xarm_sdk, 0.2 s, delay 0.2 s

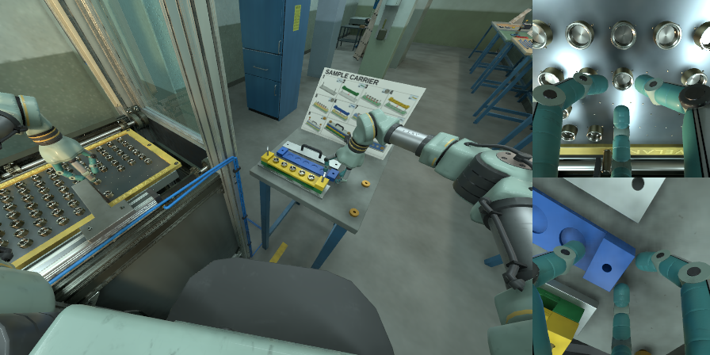R 626 -199 19, 7 12 -99, -48 -86 -14, 48, tips 0 -47 147, 21 12 146, -21 13 146. L 444 693 78, 0 -1 -100, 100 3 0, 32, tips 0 24 147, 20 -12 146, -21 -12 147. Base. Head 8 47. Camera 106 13 533, 67 9 -74, 14 -99 0
right.set_servo_cartesian([626.5, -198.8, 19.0, -171.9, 0.0, -29.1])
right.set_gripper_position(290)
right.move_thumb(0.0, -47.3, 146.8)
right.move_index(21.2, 12.4, 146.1)
right.move_middle(-21.2, 12.7, 146.4)
left.set_servo_cartesian([444.4, 692.5, 78.5, 179.9, 0.4, 91.7])
left.set_gripper_position(190)
left.move_thumb(0.0, 23.8, 146.8)
left.move_index(20.3, -11.8, 146.0)
left.move_middle(-21.3, -11.9, 147.0)
base.move(0.0, 0.0, 0.0)
head.move(8.0, 47.0)

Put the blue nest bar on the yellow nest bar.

right.set_servo_cartesian([626.7, -199.4, 15.5, -171.9, -0.1, -29.2])
right.set_gripper_position(287)
right.move_thumb(0.0, -47.2, 146.8)
right.move_index(21.2, 12.3, 146.1)
right.move_middle(-22.1, 11.6, 147.3)
left.set_servo_cartesian([444.3, 692.6, 78.5, 179.9, 0.4, 91.7])
left.set_gripper_position(189)
left.move_thumb(0.0, 23.5, 146.0)
left.move_index(20.3, -11.7, 146.1)
left.move_middle(-21.0, -11.5, 146.8)
head.move(7.9, 47.0)
